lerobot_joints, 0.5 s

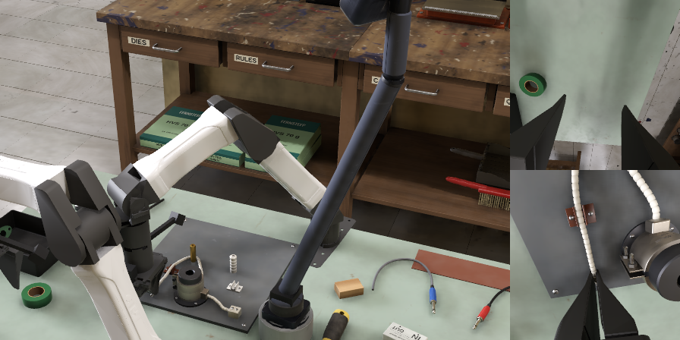R joints 61 39 75 67 89 -37, 270 35 820, -3 -1 -100, -99 -13 3, 4. L joints 1 22 74 81 90 2, 399 292 937, 5 0 -100, -1 100 -1, 75. Camera -495 1006 1822, 42 -75 -51, -87 -49 0
{"right_j1.pos": 61.1, "right_j2.pos": 39.2, "right_j3.pos": 74.9, "right_j4.pos": 67.1, "right_j5.pos": 88.6, "right_j6.pos": -36.6, "right_grip.pos": 6, "left_j1.pos": 0.9, "left_j2.pos": 22.2, "left_j3.pos": 73.9, "left_j4.pos": 80.8, "left_j5.pos": 89.8, "left_j6.pos": 1.8, "left_grip.pos": 100}

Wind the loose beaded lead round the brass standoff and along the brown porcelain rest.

{"right_j1.pos": 61.2, "right_j2.pos": 39.2, "right_j3.pos": 74.3, "right_j4.pos": 68.0, "right_j5.pos": 88.2, "right_j6.pos": -36.8, "right_grip.pos": 28, "left_j1.pos": 0.9, "left_j2.pos": 22.2, "left_j3.pos": 73.9, "left_j4.pos": 80.8, "left_j5.pos": 89.8, "left_j6.pos": 1.8, "left_grip.pos": 100}
